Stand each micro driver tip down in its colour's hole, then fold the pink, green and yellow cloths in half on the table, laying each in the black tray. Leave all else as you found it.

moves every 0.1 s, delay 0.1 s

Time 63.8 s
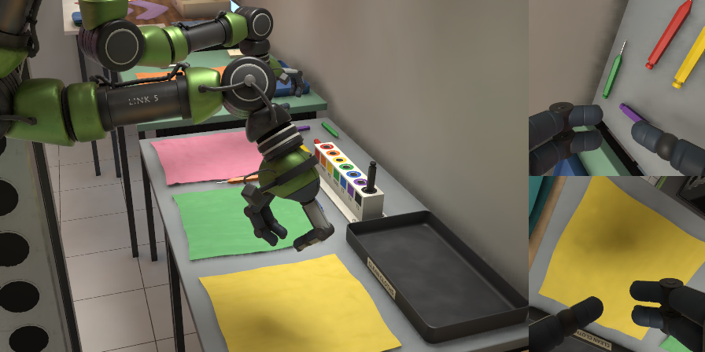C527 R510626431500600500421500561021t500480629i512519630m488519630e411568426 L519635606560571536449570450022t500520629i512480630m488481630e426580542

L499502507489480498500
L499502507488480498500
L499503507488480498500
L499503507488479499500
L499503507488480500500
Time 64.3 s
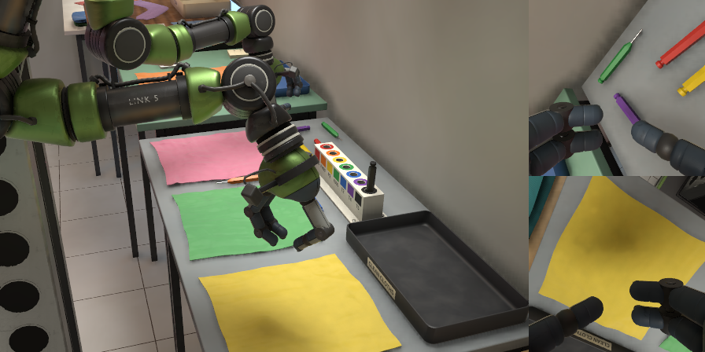C527 R510626431500600500421500561021t500480629i512519630m488519630e411568426 L518637609551576540468561427022t500520629i512480630m488481630e429580544

L500503507488480500500
L500503507487480500500
L500504507487480501500
L500504508486480501500
L501505507486481502500
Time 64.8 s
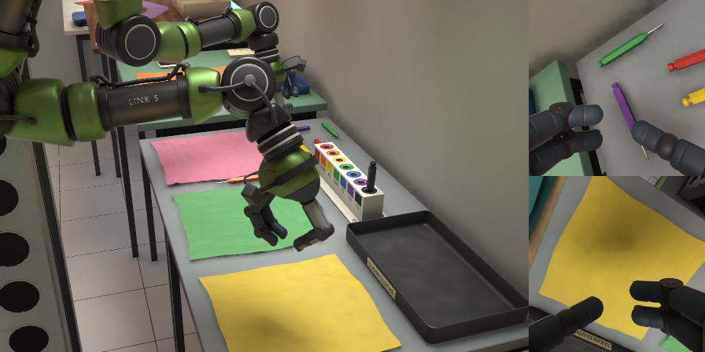C527 R510626431500600500421500561021t500480629i512519630m488519630e411568427 L518639612539583539490546412022t500520629i512480630m488481630e434579548

L502505508486481503500
L502506508486482504500
L502506508486482504500
L502506508485483505500
L503507508485483506500
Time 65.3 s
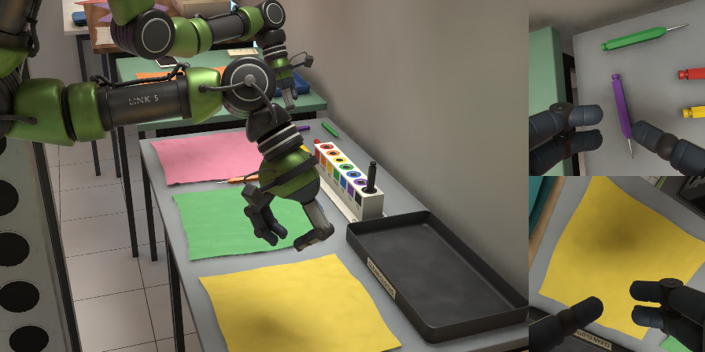C527 R510626431500600500421500561021t500480629i512519630m488519630e411568427 L519642615526592530512528405022t500520629i512480630m488481630e440578556

L504507508485484507500
L504508508484484508500
L505509508484485509500
L505509507483487510500
L505508506484489510500
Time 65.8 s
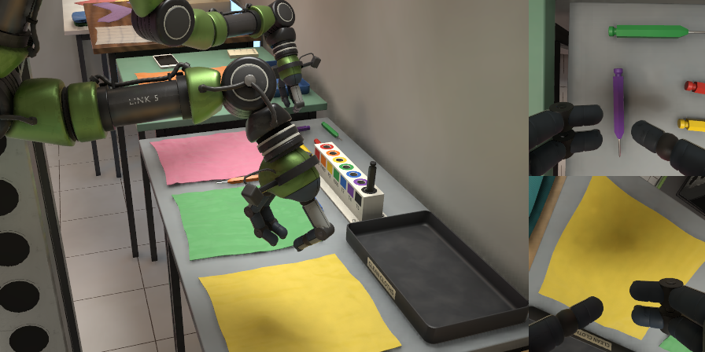C527 R510626431500600500421500561021t500480629i512519630m488519630e411568427 L520646618510599513531509405022t500520629i512480630m488481630e450573567

L504508506486492510500
L505508505490495507500
R499500499 L505509505
L504507503
L502504501
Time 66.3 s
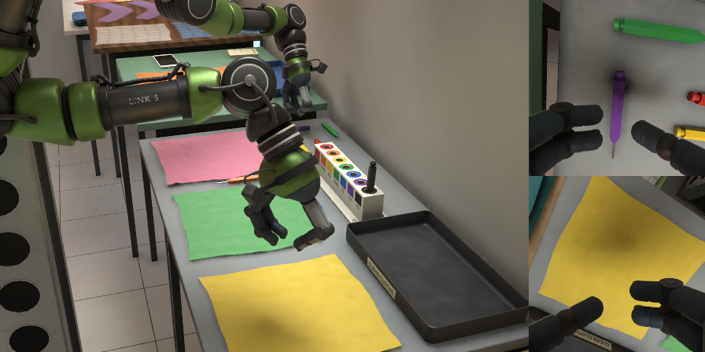C527 R510626431500600500421500561021t500480629i512519630m488519630e410568427 L522650620500600500537500407022t500520629i512480630m488481630e459566577

hold
hold
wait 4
L500499498
hold
hold
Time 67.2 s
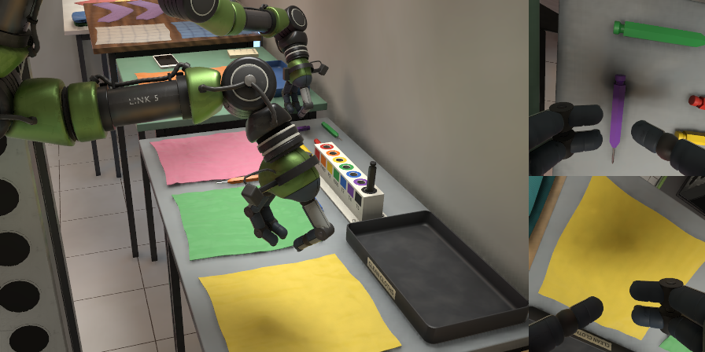C527 R510626431500600500421500561021t500480629i512519630m488519630e410568427 L523650620500600500537500407022t500520629i512480630m488481630e460565578

hold
L500503499
L500508499500499500500
L500514499
L500519500
L501521500501499501500
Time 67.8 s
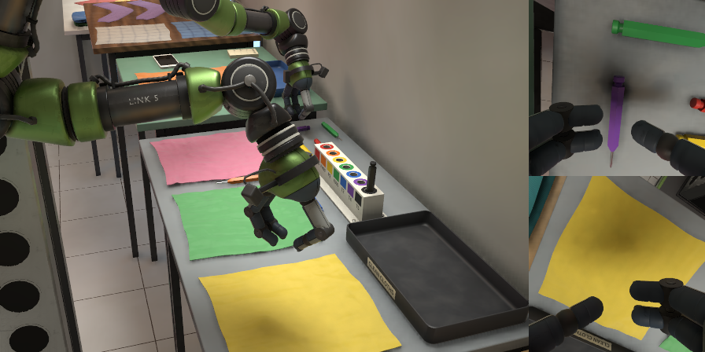C527 R510626431500600500421500561021t500480629i512519630m488519630e410568427 L523653620500600500538500407022t500520629i512480630m488481630e462564579

L501522500
L500519499
L499514499500500500500
hold
hold
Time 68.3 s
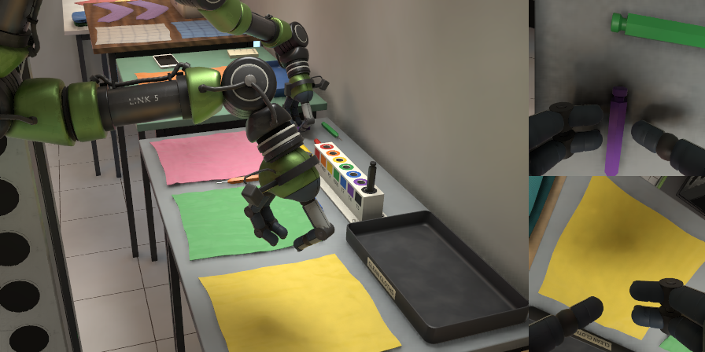C527 R510626431500600500421500561021t500480629i512519630m488519630e410568427 L523661620499600500538500408022t500520629i512480630m488481630e467559584

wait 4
L499500499
hold
L499501499
hold
hold
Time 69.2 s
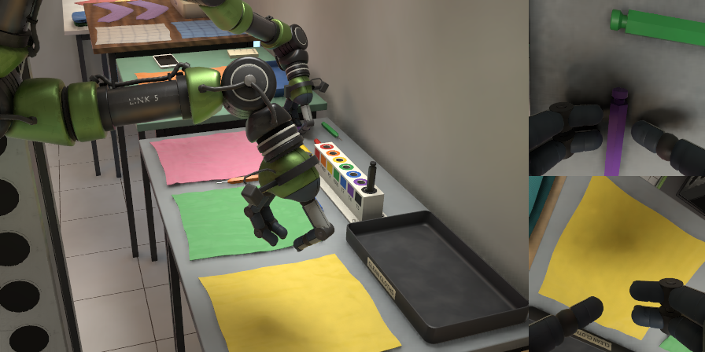C527 R510626431500600500421500561021t500480629i512519630m488519630e410568427 L523662620500600500538500408022t500520629i512480630m488481630e467558585

hold
Lt500500501
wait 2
Lt500496501i500505501m500504501
L499500500t500495500
Lt500495500i500505500m500505500
Lt500495500i500506500m500505500
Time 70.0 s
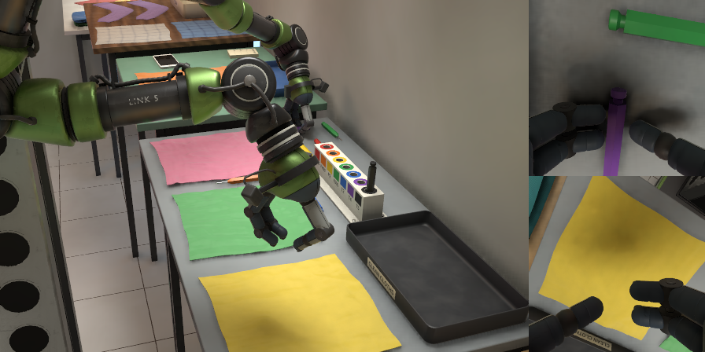C527 R510626431500600500421500561021t500480629i512519630m488519630e411568427 L523662620500600500538500408015t500517629i512484631m488484631e467558585

Lt500495501i500505500m500505500
Lt500501500i500502500m500501500
Lt500498498i500501498m500501498
L499500500t500497497i500502498m500502498
Lt500496498
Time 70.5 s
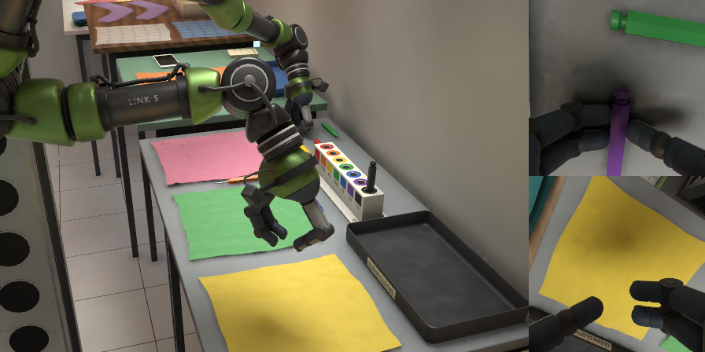C527 R510626431500600500421500561021t500480629i512519630m488519630e411568427 L523662620500600500538500408011t500515629i512487631m488487630e467557585

hold
hold
hold
L499497499
L499495499
L499492498
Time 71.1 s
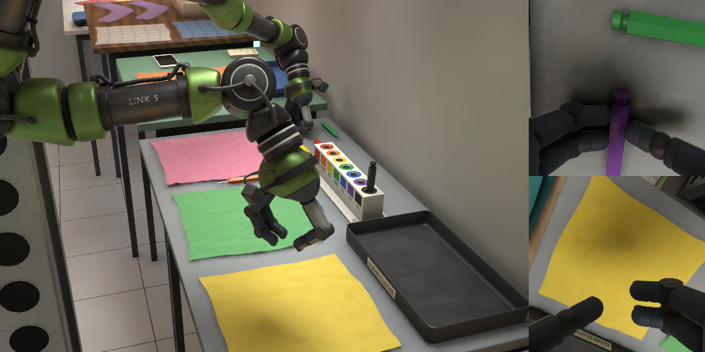C527 R510626431500600500421500561021t500480629i512519630m488519630e410568427 L523661621500600500538500408010t500514629i512487631m488487630e467558584

L499491498
L499489499
L499489499
L499490499
L500492499
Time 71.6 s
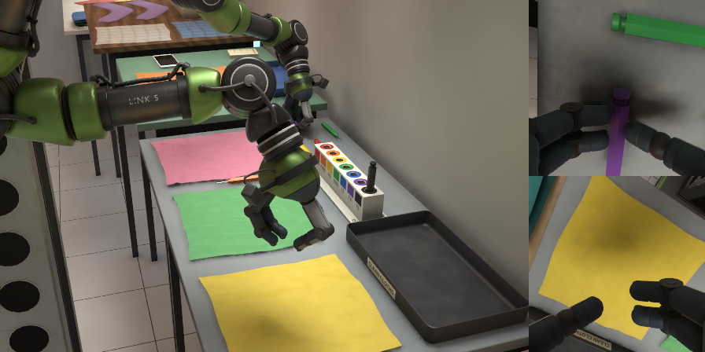C527 R510626431500600500421500561021t500480629i512519630m488519630e410568427 L523658620499600500538500408010t500514629i512487631m488487630e464562581

L499495499
hold
hold
hold
L499495499501500499500
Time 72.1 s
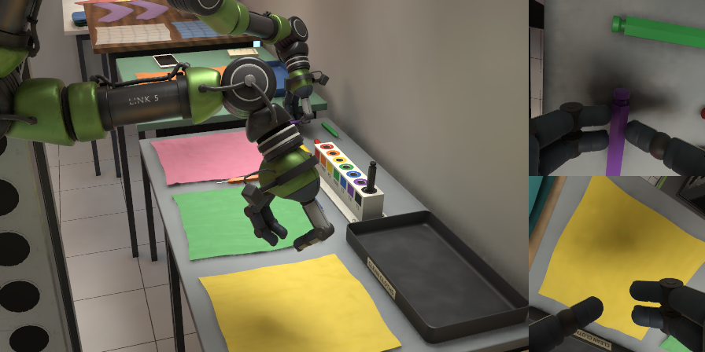C527 R510626431500600500421500561021t500480629i512519630m488519630e410568427 L523657620499600500538500408010t500514629i512487631m488487630e463562581

L499492498
L498489497504500496500
L497488497506500493500
L496486495509500489500
L495482493511500486500t500498499i500502499m500502499
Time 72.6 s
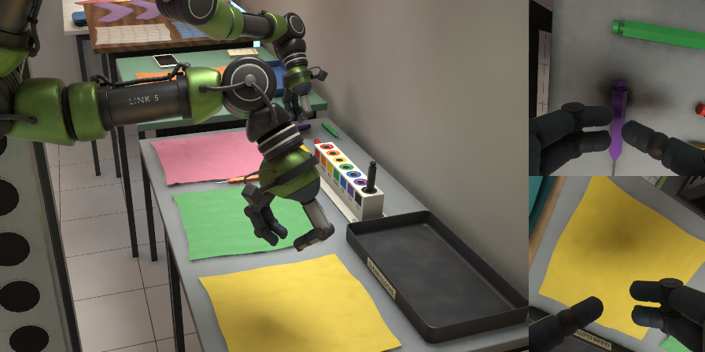C527 R510626431500600500421500561021t500480629i512519630m488519630e410568427 L523653620506600506539503408006t500512628i512489630m488489630e457568574

L495478488512501483500t500499502i500502501m500502501
L496478487511502484500t500498502i500504501m500504501
L497484490507501489500t500497502i500504501
L499491495503501494500t500496500i500505500m500505500
Lt500495500
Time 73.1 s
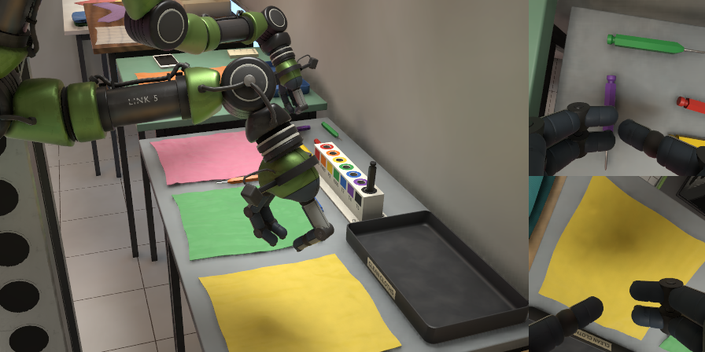C527 R510626431500600500421500561021t500480629i512519630m488519630e411568427 L522646616524596517538507408000t500508629i512493631m488493631e444576561

Lt500498499i500502499m500502499
Lt500496498i500503499m500503499
Li500503498m500503498
L499500500499500501500t500502499i500498499m500497499
L500502501498499503500t500511501i500489501m500489501
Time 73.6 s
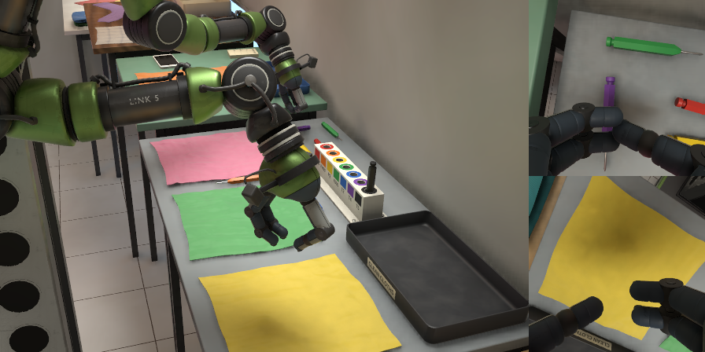C527 R510626431500600500421500561021t500480629i512519630m488519630e411568427 L522646617524596517538507408000t500506628i512496630m488495629e444576561

L501505503496499505500t500514501i500487501m500487501
L501507504495499507500i500488501m500489501
L501509505494499508500
L501510506494499509500
L501511506493499510500t500501500
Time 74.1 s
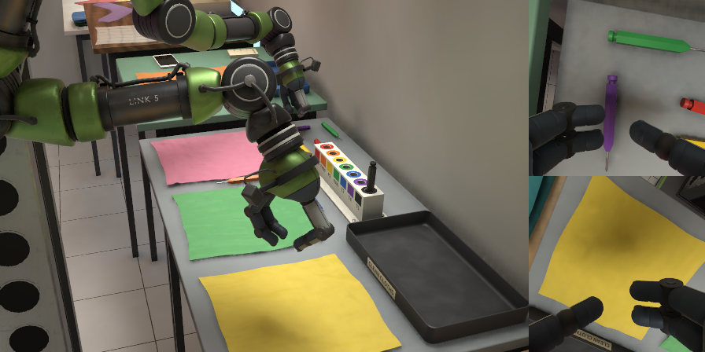C527 R510626431500600500421500561021t500480629i512519630m488519630e411568427 L523649618515598511539504408021t500519629i512481631m488482631e450573567

L501510506493499510500m500499500
L501509505493499509500
L501508504494499508500
L501506503495499507500
L500504503496499505500
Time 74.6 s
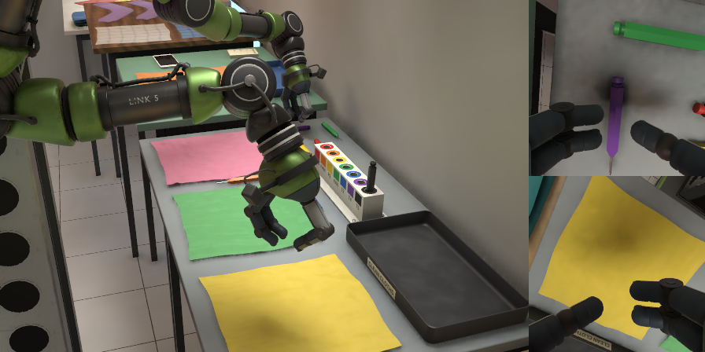C527 R510626431500600500421500561021t500480629i512519630m488519630e410568427 L523654620503600502540501408022t500520629i512481631m488481631e459566577

L500502501
hold
hold
hold
L499505499
L499512499
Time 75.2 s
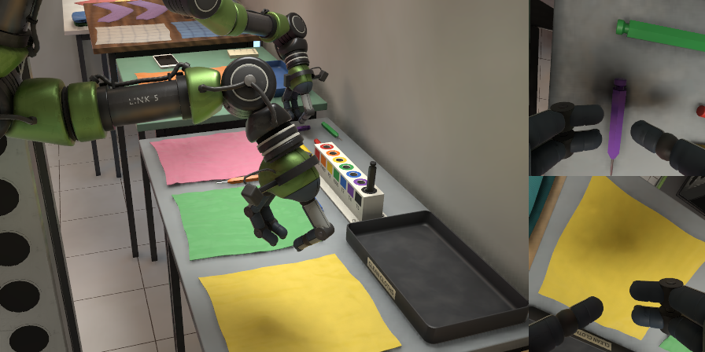C527 R510626431500600500421500561021t500480629i512519630m488519630e410568427 L523654621500600500540500408022t500520629i512481631m488481631e462563580

L499517499501500500500
L499518499
L499513499
hold
hold
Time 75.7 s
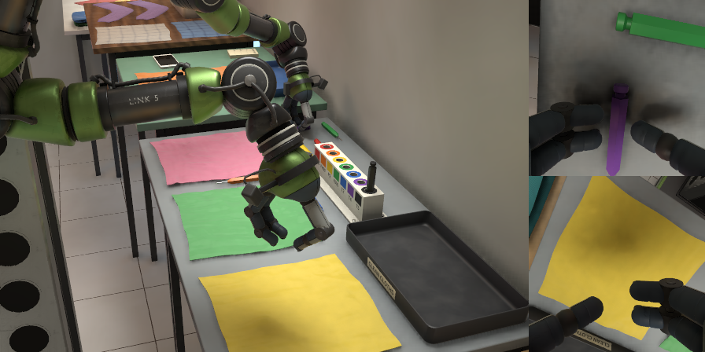C527 R510626431500600500421500561021t500480629i512519630m488519630e410568427 L523661621500600500540500408022t500520629i512481631m488481631e465560583

hold
hold
Lt500496500i500504500m500504500
Lt500495500i500505500m500505500
Lt500495500i500505500m500505500
L499499499t500495500i500505500m500505500
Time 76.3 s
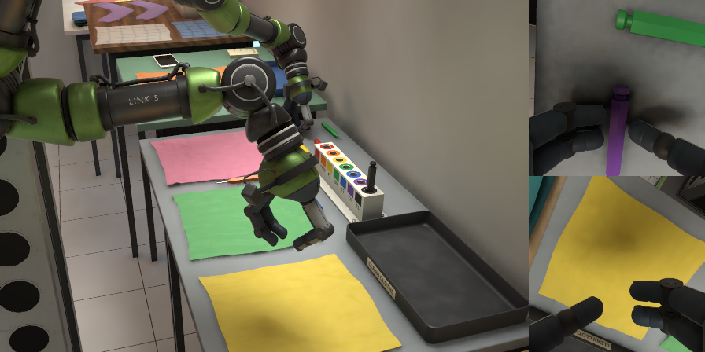C527 R510626431500600500421500561021t500480629i512519630m488519630e410568427 L523661621500600500540500408015t500516629i512485631m488485631e465560583

Lt500495500i500505500m500505500
Lt500495500i500505500m500505500
Lt500499499i500501499m500501499
Lt500498498i500502498m500502498
Lt500497497
Lt500496498i500503499m500503499
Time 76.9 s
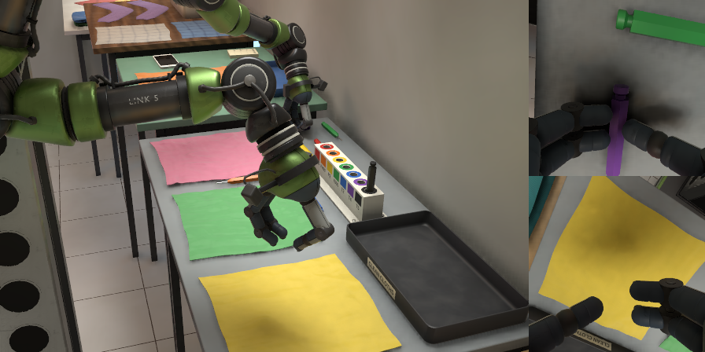C527 R510626431500600500421500561021t500480629i512519630m488519630e410568427 L523661621500600500540500408008t500513629i512488631m488488631e465560583

Li500503499
hold
hold
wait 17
L500498499
hold
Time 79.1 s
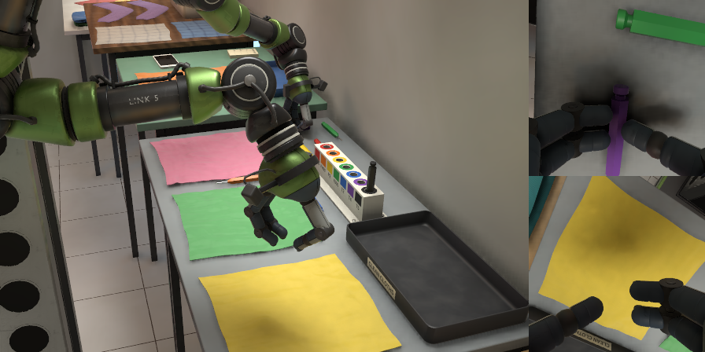C527 R510626431500600500421500561021t500480629i512519630m488519630e410568427 L523661621500600500540500408007t500512629i512488631m488488631e465560583

hold
hold
hold
L499498499
hold
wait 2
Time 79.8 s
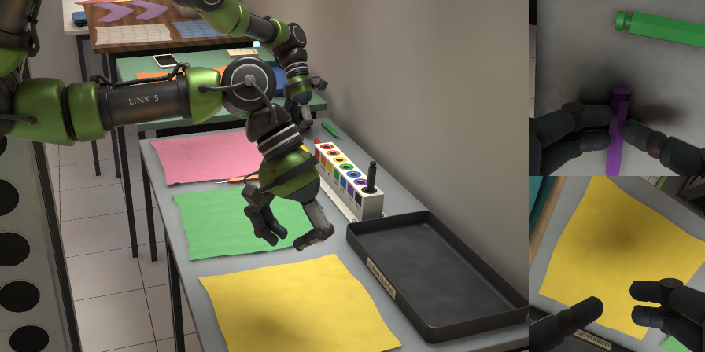C527 R510626431500600500421500561021t500480629i512519630m488519630e410568427 L523661621500600500540500408007t500512629i512488631m488488631e465561582

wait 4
Lt500499499i500502499m500502499
Lt500501500i500501500m500501500
Lt500502500i500498500m500498500
Lt500503500i500497500m500497500
Lt500504500i500495500m500495500
hold
